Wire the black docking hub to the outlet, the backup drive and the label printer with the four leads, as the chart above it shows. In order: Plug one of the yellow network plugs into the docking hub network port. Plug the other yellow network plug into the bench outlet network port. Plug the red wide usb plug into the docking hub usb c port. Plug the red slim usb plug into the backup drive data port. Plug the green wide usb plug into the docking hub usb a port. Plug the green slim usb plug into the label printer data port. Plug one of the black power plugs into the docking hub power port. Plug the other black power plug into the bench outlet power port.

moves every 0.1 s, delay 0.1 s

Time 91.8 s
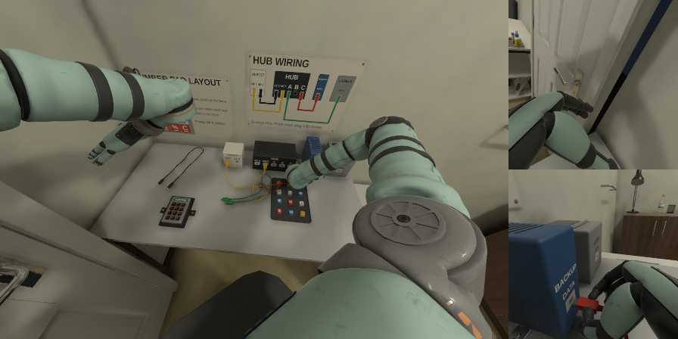C548 R573645380512570571599498486005t513525591i515546593m505538552e581558333 L418567330426551545538476589081t513510603i518411604m503410605e432514271 E468544

R501498502
R500498502
R500498502t500507496
R501498502t500508495i502488492
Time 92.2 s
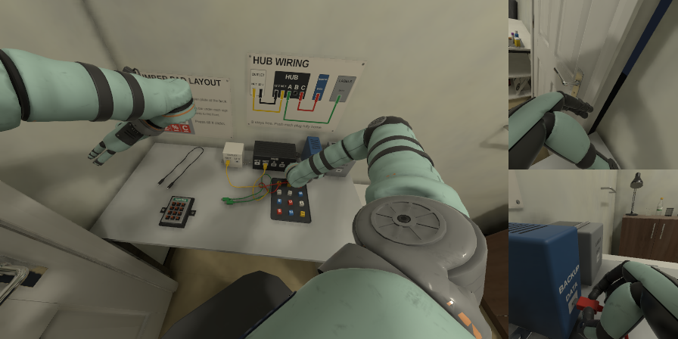C548 R573645381513570570599496485005t513525591i515547593m505538552e581559333 L418567330426551545538476589081t513510603i518411604m503410605e432514272 E468544

R500498502t501510495i503487492
Rt501511494i502486491
Rt502512494i502485490
R500499501t502513493i503483488
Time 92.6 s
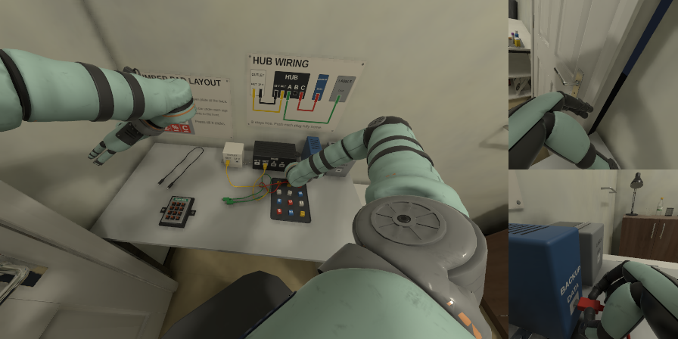C548 R573645381514570570599496485005t512525591i516547593m505538552e581559333 L418567331426551545538476589081t513510603i518411604m503410605e432514272 E468544

hold
R499498501500501500500t504521487i505478481m500499501
R499498501500504500500t505524484i506475477
R498498502500506500500t505525483i506475476
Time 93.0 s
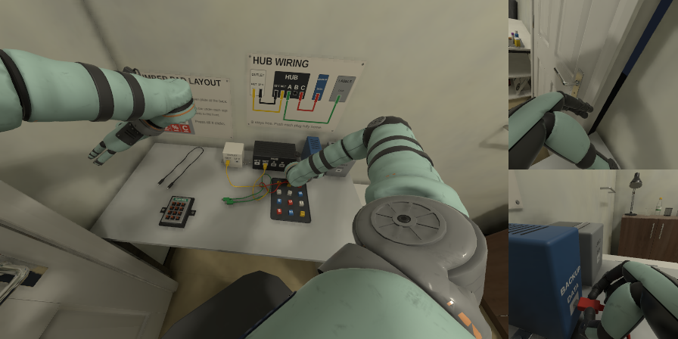C548 R573645381515570569598496482004t511526591i516547593m505537553e580559334 L418567331426551545538476589081t513510603i518411604m503410605e432514272 E468544

R498499503500507500500
R499499504501507500500
R500499505501507500500
R500499507500505500500
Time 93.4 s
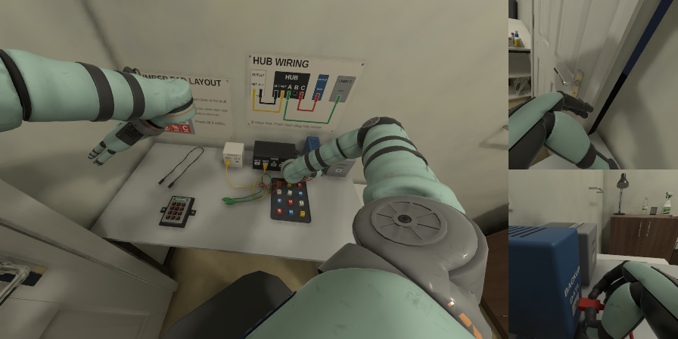C548 R573645382523570568596497472003t510527591i515548594m505537553e578560335 L418567331426551545538476589081t513510603i518411604m503410605e432514272 E468544

R501499508i507473474
hold
R502499506
R502499503
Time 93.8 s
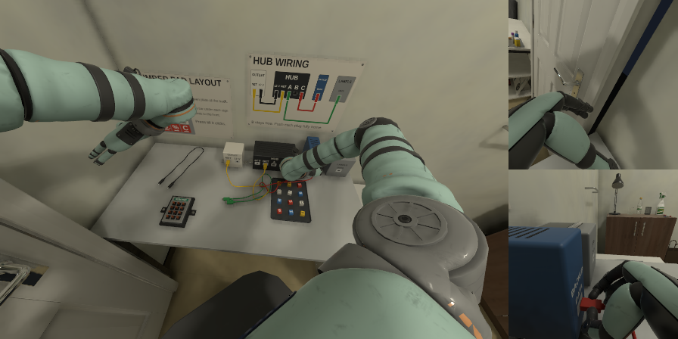C548 R573645383524570567595497470003t509528590i515548594m505537553e577561335 L418567331426551545538476589081t513510603i518411604m503410605e432515272 E468544

R501499501t508522485
R501499500
R501499499
hold
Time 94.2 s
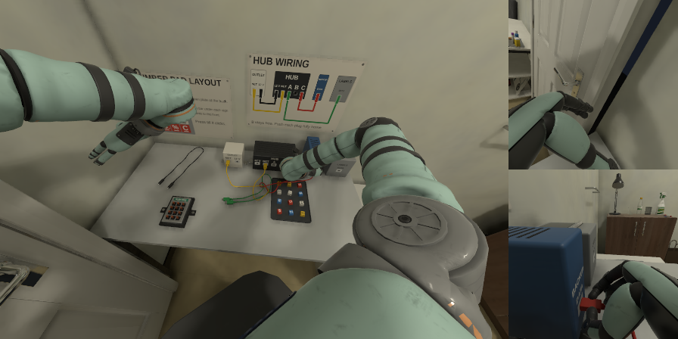C548 R573645383523570567595497470003t509527590i515548594m505537553e577560335 L418567331426551545538476589081t513510603i518411604m503410605e432514272 E468544

R501499499500501499500
hold
hold
R500498499500500500500
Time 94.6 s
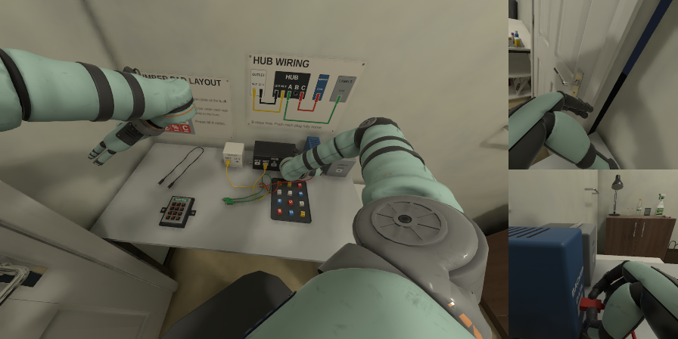C548 R573645383524570567595496470003t510527590i516548594m505537553e577561335 L418567330426551545538476589081t513510603i518411604m503410605e432514271 E468544

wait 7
Rt508521488i506474477
Rt504510495i503486491
Rt500499500i500501500
R499498499
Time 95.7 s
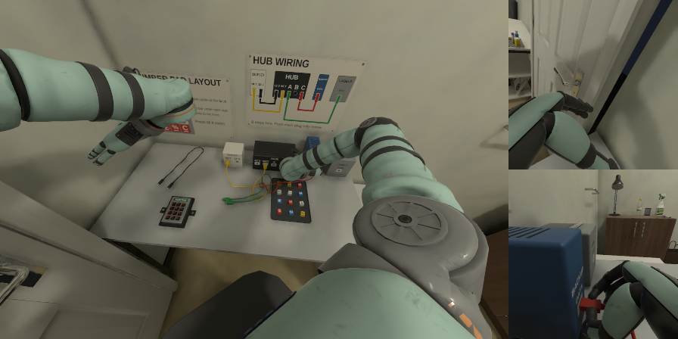C548 R573645382524570567595496470003t510527591i515548594m505537553e577560335 L418567330426551545538476589081t513510603i518411604m503410605e432514271 E468544

Rt500498500i500502500
Rt500497500i500502500
Rt500496499i500504499
Rt501492501i499511498m500499504
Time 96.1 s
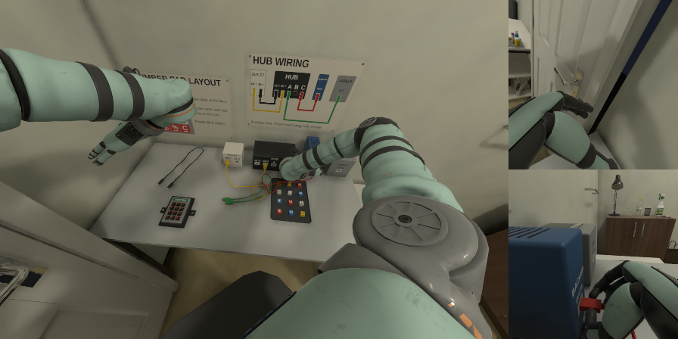C548 R572645382524570567595496470008t509524590i515551594m505537553e576560335 L418567330426551545538477589081t513510603i518411604m503410605e432514271 E468544

Rt503492501i499510498m500499506
Rt504497500m500499506
Ri499502499m500500505
hold
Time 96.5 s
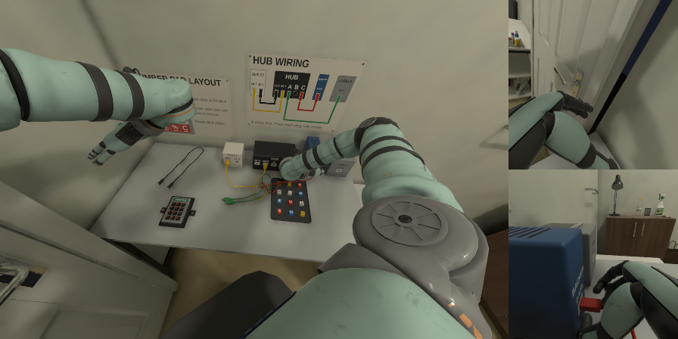C548 R572645382524570567595496470018t513518590i514561592m505536560e576560335 L418567330426551545538476589081t513510603i518411604m503410605e432514271 E468544

Rm500501502
R499492495i500499500
R497484490m500500501
R493479487500498500500
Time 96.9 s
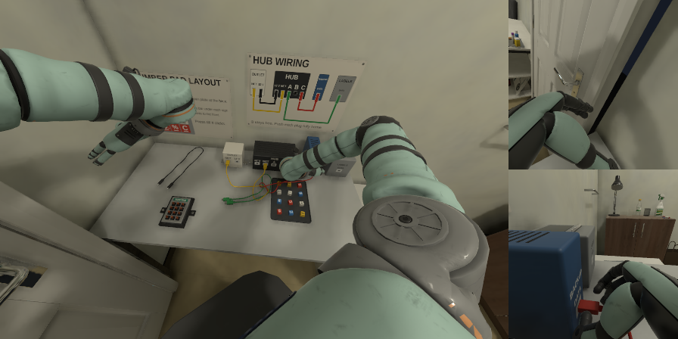C548 R572642380524570567595496470018t513518590i514560592m505537562e578558334 L418567330426551545538477589081t513510603i518411604m503410605e432514271 E468544

R491477485500495500500
R488479487500490500500
R487484490499486500500
R485488492499483500500
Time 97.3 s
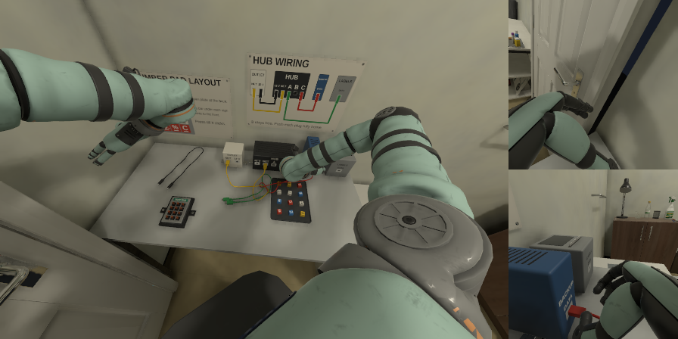C548 R567634376514571569599496484017t513518590i514560592m505536562e582552333 L418567330426551545538476589081t513510603i518411604m503410605e432514271 E468544

R485490492499482500500
R484490491500482500500
R482491490500482500500
R482492490500482500500
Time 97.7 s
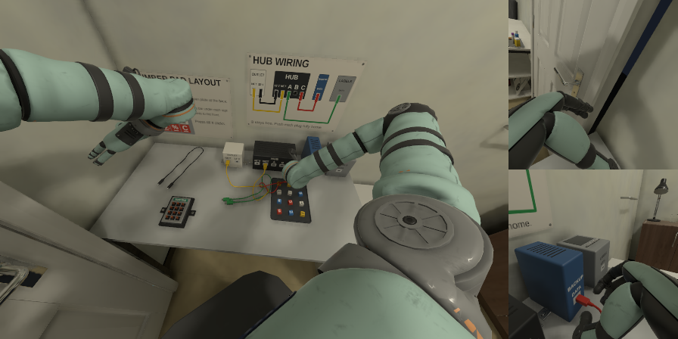C548 R559630372495572570599496512017t513518590i514560592m505536562e586549330 L418567330426551545538477589081t513510603i518411604m503410605e432514271 E468544

R481493490500482500500
R480495489500482499500
R479496489500482500500
R479497489500483500500
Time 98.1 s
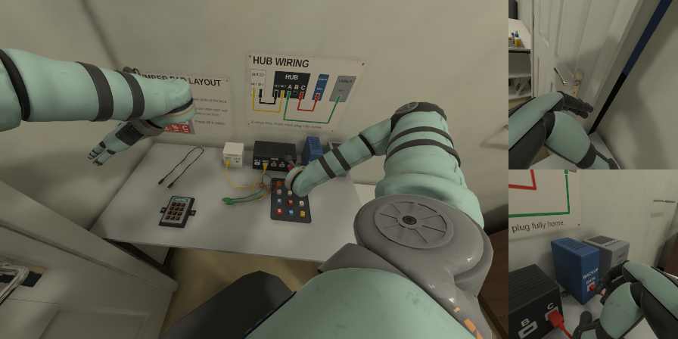C548 R549628368476572565592495539017t513518590i514560592m505536562e588548329 L418567330426551545538477589081t513510603i518411604m503410605e432514271 E468544

R479498489500483500500
R478499489500482500500
R477500488499482500500
R477501488499482501500
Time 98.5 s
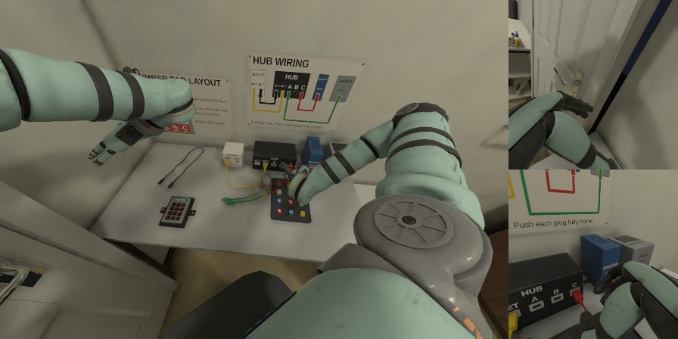C548 R539629363460573556579495562017t513518590i514560592m505536562e588548329 L418567330426551545538477589081t513510603i518411604m503410605e432514271 E468544

R477502488500482501500
R477504488500482500500
R477505488500482500500
R477506488499482500500e494501504
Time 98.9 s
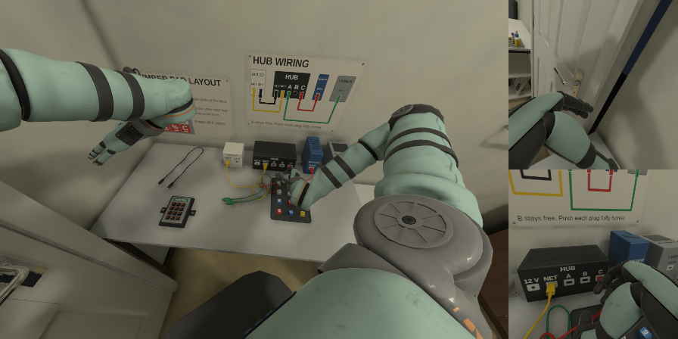C548 R528631358446573543559496581017t513518590i514560592m505536562e587550330 L418567330426551545538476589081t513510603i518411604m503410605e432514271 E468544

R477507489499482500500e492501505
R478508489499482500500e493501505
R478509489499482500500e493502505
R478509489499482500500e490504505
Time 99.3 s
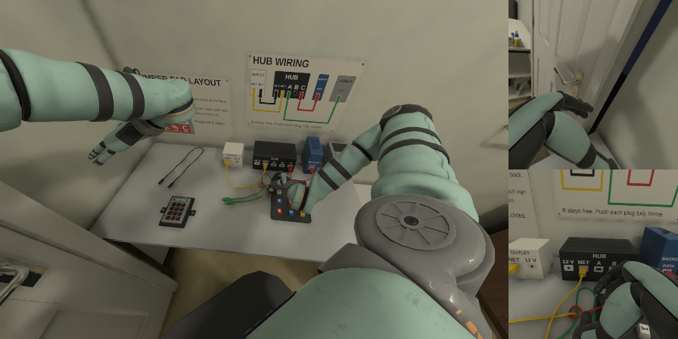C548 R518635353437573526534497594017t513518590i514560592m505536562e584551332 L418567330426551545538477589081t513510603i518411604m503410605e432514271 E468544

R479510490499482500500e489502506
R480511490499482500500
R480511491499482499500
R482510493499484499500
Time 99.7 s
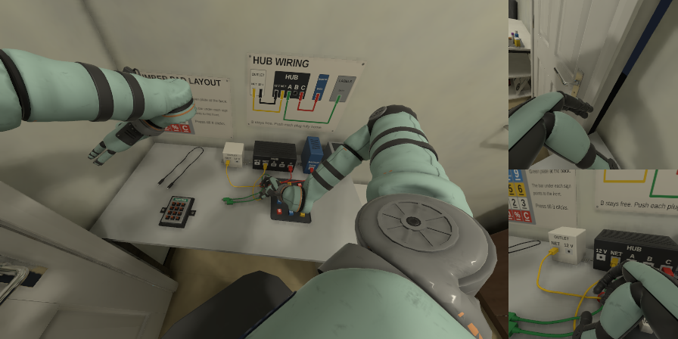C548 R508641349433574506507498600017t513518590i514560592m505536562e578553335 L418567330426551545538476589081t513510603i518411604m503410605e432514271 E468544

R485509494499487499500
R489507494499490499500
R492504495499492499500
R495502497
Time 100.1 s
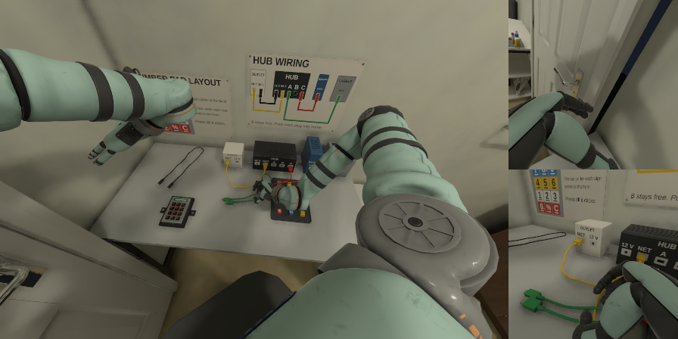C548 R503645346434575494490500600017t513518590i514560592m505536562e574554336 L418567330426551545538477589081t513510603i518411604m503410605e432514271 E468544

R498500498500499500500
hold
hold
R492505496500500500500t501504500i501496500
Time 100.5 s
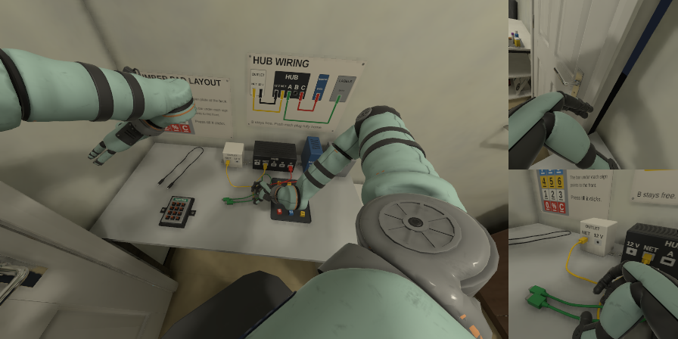C548 R503646346434575493489500599017t513518590i514560592m505536562e574554336 L418567330426551545538476589081t513510603i518411604m503410605e432514271 E468544

R485512493t501505500i501495500
R482516492i501495500
R482518492i500497500
R487515494t500502500
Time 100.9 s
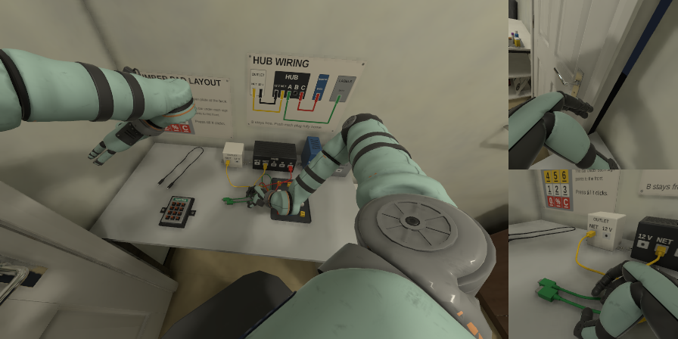C548 R495653343434575493489500599010t514523590i515555592m505536562e566562338 L418567330426551545538476589081t513510603i518411604m503410605e432514271 E468544

R494512496t500502500
R498506498t500502499i501495498m500500499
Rt500500501i500499500m500501500
Rt500502499i500497499
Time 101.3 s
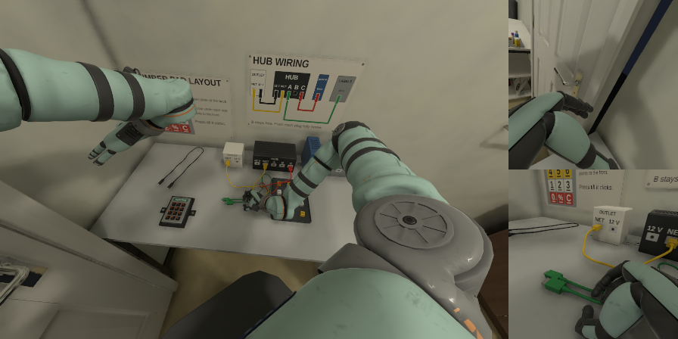C548 R494656343434575494489499599007t515525590i515553591m505537562e564566338 L418567330426550545538476589081t513510603i518411604m503410605e432514272 E468544

Rt500500501i500501501m500500501
hold
R500500499t499499501i499501501
Rt499498501i499501501
R500499499
Ri499502501
R500500499
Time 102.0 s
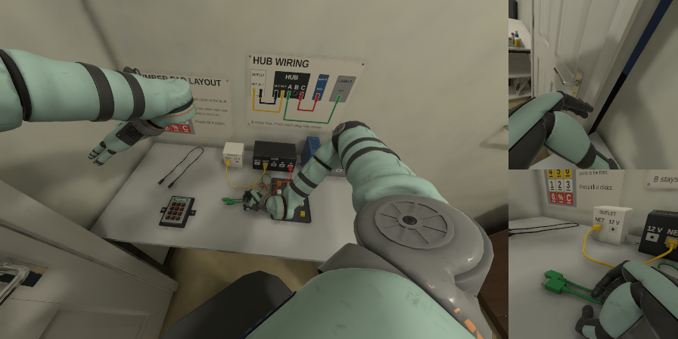C548 R494656343434575493489499599007t515525591i515553592m505536562e564565338 L418567330426551545538476589081t513510603i518411604m503410605e432514272 E468544

hold
Rt499502500i500498500
Rt500504500i501495500
hold
Rt500503500i501495500
Rt499502500i500495500
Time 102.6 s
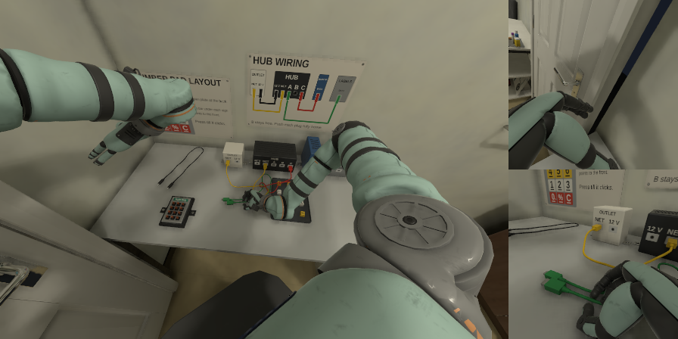C548 R494656343434575493489499599002t515529590i515550592m505536562e564565338 L418567330426551545538477589081t513510603i518411604m503410605e432514272 E468544

Rt499502500i500494500
Rt500503500i500499499
Rt500503500i500500499
Rt500504500
